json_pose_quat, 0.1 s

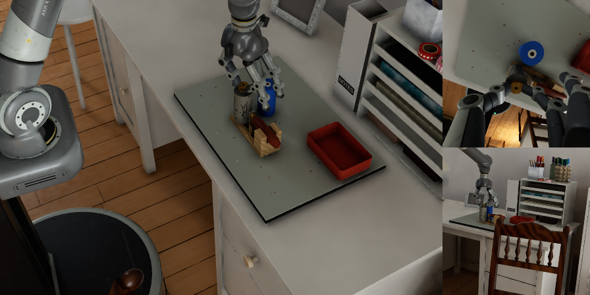R 600 -2 150, 0 0 -100, 49 -87 0, 19, tips 0 -22 175, 30 94 176, 0 20 177, -30 94 176. Base. Camera 179 -978 1051, 23 64 -73, 93 -36 -2
{"arm": {"position": [0.600, -0.002, 0.150], "rotation": [0.002, 0.967, 0.254, 0.000], "gripper": 0.019, "thumb": [0.000, -0.022, 0.175], "index": [0.030, 0.094, 0.176], "middle": [0.000, 0.020, 0.177], "ring": [-0.030, 0.094, 0.176]}, "base": [0.000, 0.000, 0.000]}

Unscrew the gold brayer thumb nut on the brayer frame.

{"arm": {"position": [0.601, -0.003, 0.150], "rotation": [0.003, 0.883, 0.469, 0.000], "gripper": 0.004, "thumb": [0.000, 0.008, 0.160], "middle": [0.000, -0.026, 0.150]}}
